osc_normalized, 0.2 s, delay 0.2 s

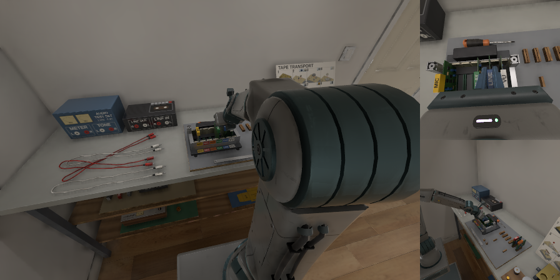R 557 -35 115, 68 1 -73, 3 -100 1, 12. Base. Camera 6 134 504, 75 -14 -65, -19 -98 0

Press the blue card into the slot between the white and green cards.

[-0.001, 0.001, -0.003, 0.000, 0.000, 0.000, 1.00, 0.000, 0.000, 0.000]
